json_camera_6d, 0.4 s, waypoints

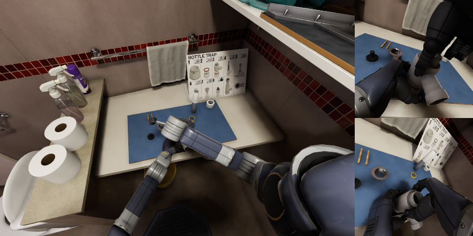R 21 81 696, 2 64 77, 37 -72 59, 52, tips 18 12 124, 24 79 125, 6 79 125, -10 43 56, -22 42 51. L 22 131 760, 73 2 68, 48 69 -54, 68, tips 15 -5 125, 24 -88 126, 6 -88 125, -10 -40 62, -22 -40 56. Base. Head -14 52. Camera 1520, 0 -61 -79
{"right": {"position": [0.021, 0.081, 0.696], "rotation": [-0.929, -0.273, 0.248, 0.368, -0.719, 0.589], "gripper": 0.052, "thumb": [0.018, 0.012, 0.124], "index": [0.024, 0.079, 0.125], "middle": [0.006, 0.079, 0.125], "ring": [-0.010, 0.043, 0.056], "little": [-0.022, 0.042, 0.051]}, "left": {"position": [0.022, 0.131, 0.760], "rotation": [0.478, -0.723, -0.499, 0.481, 0.691, -0.540], "gripper": 0.068, "thumb": [0.015, -0.005, 0.125], "index": [0.024, -0.088, 0.126], "middle": [0.006, -0.088, 0.125], "ring": [-0.010, -0.040, 0.062], "little": [-0.022, -0.040, 0.056]}, "base": [0.000, 0.000, 0.000], "head": [-0.246, 0.908]}

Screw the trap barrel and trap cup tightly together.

{"right": {"position": [0.020, 0.081, 0.695], "rotation": [-0.932, 0.299, -0.204, -0.361, -0.726, 0.586], "gripper": 0.037, "thumb": [0.019, 0.049, 0.114], "index": [0.022, 0.060, 0.122], "middle": [0.006, 0.062, 0.120], "ring": [-0.010, 0.042, 0.056], "little": [-0.021, 0.041, 0.051]}, "left": {"position": [0.023, 0.132, 0.759], "rotation": [0.478, -0.723, -0.499, 0.481, 0.691, -0.539], "gripper": 0.067, "thumb": [0.015, -0.005, 0.125], "index": [0.024, -0.088, 0.126], "middle": [0.006, -0.087, 0.125], "ring": [-0.010, -0.041, 0.066], "little": [-0.022, -0.040, 0.058]}, "base": [0.000, 0.000, 0.000], "head": [-0.243, 0.908]}
